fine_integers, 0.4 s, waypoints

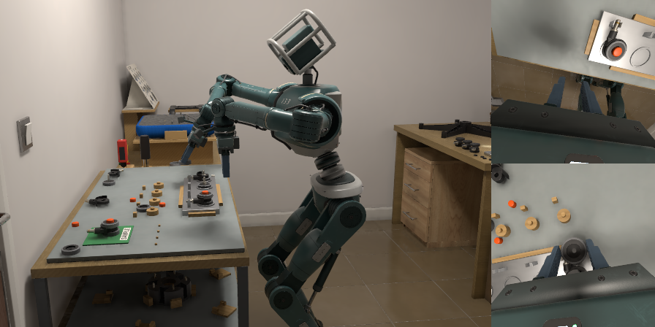R 501 -101 126, 50 0 -87, 0 -100 0, 48. L 360 310 172, -1 -1 -100, 0 -100 1, 31. Base. Camera 448 1873 585, -9 -97 -24, -99 10 -2
50073,-10090,12572,30328,69,8071,4815,36003,31031,17213,31344,3,-211,3076,0,0,0

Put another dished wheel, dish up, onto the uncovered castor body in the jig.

43043,-8944,10802,30345,49,7980,3818,35992,31056,17201,31348,0,-206,3076,5,0,0
